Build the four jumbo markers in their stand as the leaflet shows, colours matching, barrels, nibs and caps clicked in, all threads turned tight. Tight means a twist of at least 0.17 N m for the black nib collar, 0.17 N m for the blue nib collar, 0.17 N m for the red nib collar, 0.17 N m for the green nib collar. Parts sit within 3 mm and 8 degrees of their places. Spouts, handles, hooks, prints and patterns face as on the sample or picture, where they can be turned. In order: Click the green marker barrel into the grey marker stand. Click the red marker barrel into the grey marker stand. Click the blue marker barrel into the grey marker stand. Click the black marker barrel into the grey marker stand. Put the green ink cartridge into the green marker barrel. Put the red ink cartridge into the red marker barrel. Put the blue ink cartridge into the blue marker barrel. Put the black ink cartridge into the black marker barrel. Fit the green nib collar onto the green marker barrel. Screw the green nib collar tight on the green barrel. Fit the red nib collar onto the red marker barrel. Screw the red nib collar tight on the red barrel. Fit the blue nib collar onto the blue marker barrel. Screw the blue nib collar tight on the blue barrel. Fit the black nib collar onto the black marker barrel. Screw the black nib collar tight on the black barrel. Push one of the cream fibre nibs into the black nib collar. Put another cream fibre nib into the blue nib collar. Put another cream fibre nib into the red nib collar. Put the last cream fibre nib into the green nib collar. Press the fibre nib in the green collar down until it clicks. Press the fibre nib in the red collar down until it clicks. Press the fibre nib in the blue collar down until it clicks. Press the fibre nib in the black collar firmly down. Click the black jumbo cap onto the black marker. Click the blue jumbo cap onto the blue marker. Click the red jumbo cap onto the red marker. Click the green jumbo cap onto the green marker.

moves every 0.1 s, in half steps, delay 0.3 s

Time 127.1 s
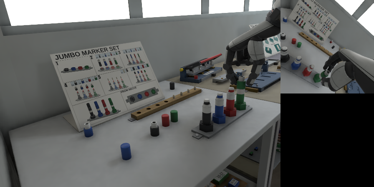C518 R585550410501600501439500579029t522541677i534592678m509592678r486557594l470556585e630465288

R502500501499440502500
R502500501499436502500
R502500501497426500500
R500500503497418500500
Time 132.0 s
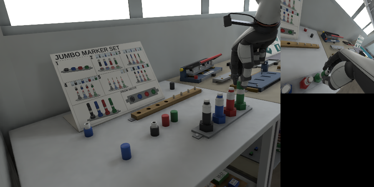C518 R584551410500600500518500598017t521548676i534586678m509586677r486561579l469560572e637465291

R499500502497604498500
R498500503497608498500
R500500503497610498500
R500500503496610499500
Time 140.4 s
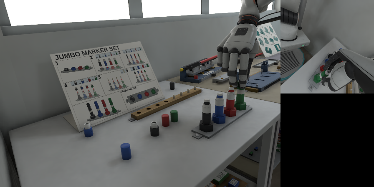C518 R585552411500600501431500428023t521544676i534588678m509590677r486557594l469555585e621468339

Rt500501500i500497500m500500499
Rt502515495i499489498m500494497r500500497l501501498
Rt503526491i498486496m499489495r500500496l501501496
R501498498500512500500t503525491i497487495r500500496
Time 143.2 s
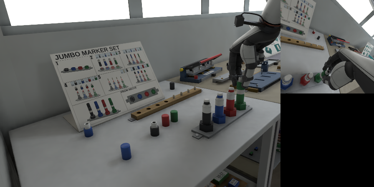C518 R584552410499600500503500600015t520549676i535585678m508585677r485561579l469559572e637466288

R499502502497584498500t506534487i496480493m500485494
R499500502497594498500
R499500502497602498500
R499502502497604498500
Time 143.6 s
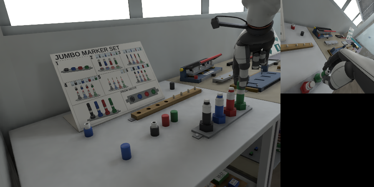C518 R584552410499600501551500586015t520549676i535585678m508585677r485561579l469559572e633463299

R499502502497606498500
R500502503496608499500
R500502503496608499500
R502502501496608499500
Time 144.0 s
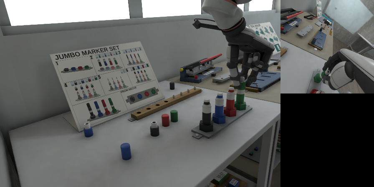C518 R584552411499600501594500534015t520548676i535585678m509585677r485561579l469559572e621463314

R502502501496610502500t507534486i495480492
R502502501498610503500
R502502501498610503500
R503502500498600503500
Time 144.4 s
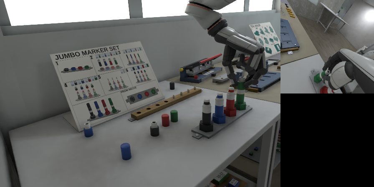C518 R584552411500600501583500444015t521548676i535585678m509585677r485561579l469559572e607470338

R503502500498578503500
R501500498499554502500
R501500498499524502500
hold
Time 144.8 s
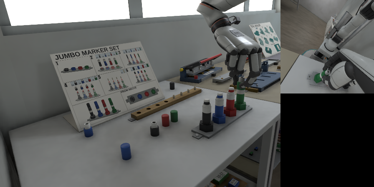C518 R585552411501600501524500403015t521548676i534585678m509585677r485561579l469559572e610474348

R501500498500500503500
hold
hold
R501500498499510502500
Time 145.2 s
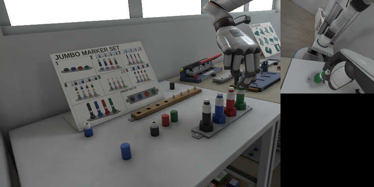C518 R585552411500600500513500401015t521548676i534585678m509585677r485561579l469559572e611474348

R501500498499526502500
R501502498502548501500
R501502498502564501500
R503500500500558503500
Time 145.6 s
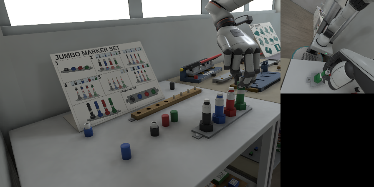C518 R585552411500600500504500400015t522548676i534585678m509585677r485561579l469559572e612474348

R503500500500546503500
R501502498502524501500
R501500498502508501500
hold
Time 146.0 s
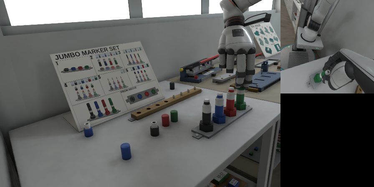C518 R585552411500600500463500407015t522548676i534585678m509585677r485561579l469559572e617472346

hold
Rt502518494i498489496m500493497
Rt499500500i500499500m500499500
Rt500499500i500501500m500501500
Rt500499500i500502500m500501500
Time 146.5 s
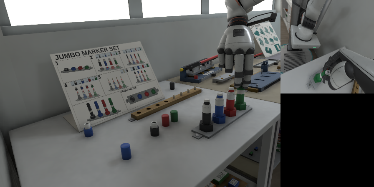C518 R585552411500600500459500409016t522548676i534586678m509585677r485561579l469559572e617471345

Rt500499500i500502500m500502500
Rt500498500i500502500m500503500
Rt500496500i499505500m500505500r500498505l501498505
R501500498i499504499m500505500l500498504
Ri500502499m500502500r500497509l501498508
Rr500499506l501499505
Ri500499500r500500505l501500504
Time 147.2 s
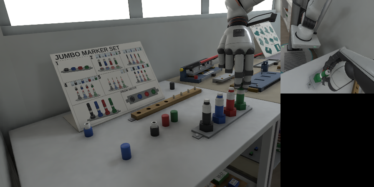C518 R585553411500600500459500409028t521542676i533592678m509592677r485559583l469557576e617471345

Rr500500503l501500502
R501498498500492500500r500500503l501500502
R501496498500476500500l500500502
R500494497500452500500r500499502l500500502
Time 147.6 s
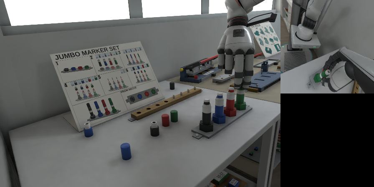C518 R585553411500600500459500409029t521542676i534592678m509592677r486558591l469556582e617471345

R500492497500430500500l501499502
R498492499500418500500
R498496499498410499500
R497498498500404497500
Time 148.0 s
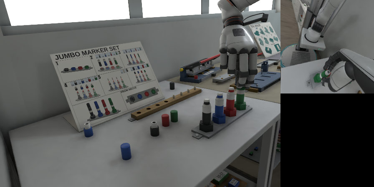C518 R585551411499600501492501400028t521542676i533591678m509592677r486557593l469556584e614473347

R497500498500400497500
R498498496500394497500
R501498496501390498500
R501498496501388498500
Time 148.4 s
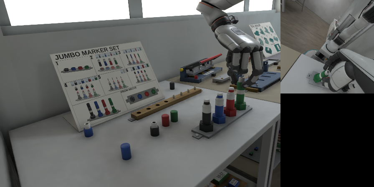C518 R584551411498600500560501420028t521542676i533591678m509592677r486557594l470555585e608473344

R501496496501388498500
R500496497501388498500
R501496496503390500500
R501498496502392501500
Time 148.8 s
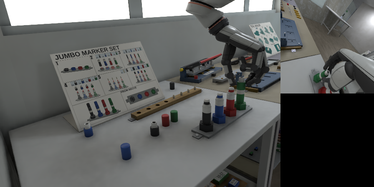C518 R584551411499600499600500493028t521542676i533591678m509592677r486557594l470555585e611466328

R502498497502394501500
R504498495503398502500
R504496495503404502500
R502496497503420502500
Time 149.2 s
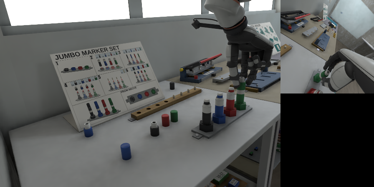C518 R584551411501600498573501569028t521542676i533591678m509592677r486557594l470555585e626463308

R501498498503434502500
R503498500502438504500
R503498500502446504500
R503496500503454502500
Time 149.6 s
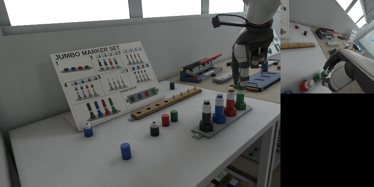C518 R584551410502600499518501598028t521542676i533591678m509592677r486557594l470555585e636465292

R503498500502456501500
R503498500500458503500
R502498501500460503500
R502498501500458503500
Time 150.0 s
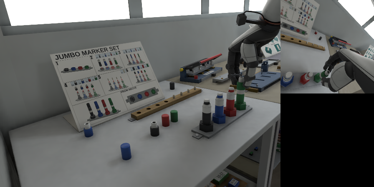C518 R585551410502600500479501598028t521542676i533591678m509592677r486557594l470555585e635466286

R503498502500458503500
R504498501500458503500
R502500501500458503500
R500500500499458502500
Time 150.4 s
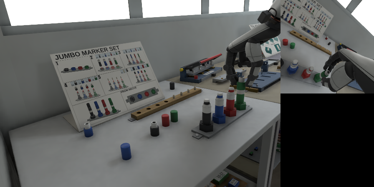C518 R585551410502600500450500586028t521542676i533591678m509592677r486557594l470555585e632465287

R502500501499456502500
R502498501499448502500
R502498501499442502500
R502500501499438502500
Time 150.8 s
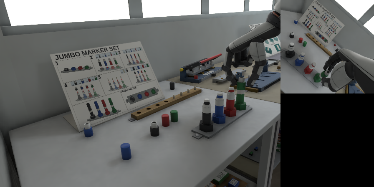C518 R585551410501600501424500565028t521542676i533591678m509592677r486557594l470555585e628464293

R502502501499432502500
R500504503497424500500
R500504503496420499500
R502506501496424499500
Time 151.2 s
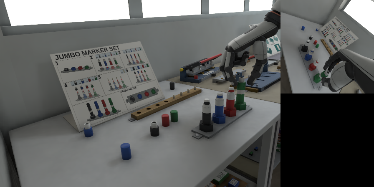C518 R585551411500600502402500522028t521542676i533591678m509592677r486557594l470555585e626463307

R502506501497438500500
R500504500497464500500
hold
hold
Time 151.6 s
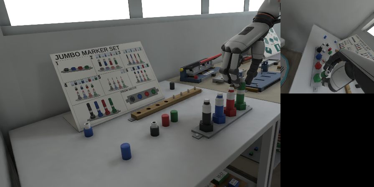C518 R585552411499600503406500467028t521542676i533591678m509592677r486557594l470555585e625465326

hold
Rt500502500i500499500m500498500
Rt500504500i500497500m500496500
Ri500497500
Rt500503500i500496500m500496500
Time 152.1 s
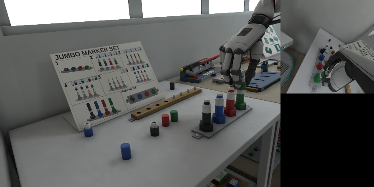C518 R585552411500600501407500463028t521542676i533591678m509591677r486557594l470555585e624465328

Rt500499500i500496500m500496500
Ri500501500m500496500
Rt501507498i500498499m500498499l500500499
R503500500t502521494i499491497m500492496r500501497l500501497
Rt502526492i498488497m500489495r500500496l501501496
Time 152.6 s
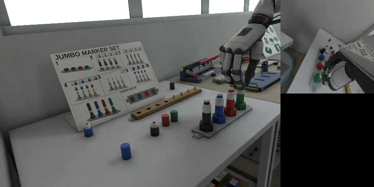C518 R585552411500600501407500463022t521544676i534588678m509586678r486557594l470555585e624465328

Ri498489496r500500496l501501496
Ri498488496m499489495r500500496l501501496
Rr500501496l501501497
R501498498500502500500r500501496l500501497
R501498498500516500500t503523492r500501496l500501497
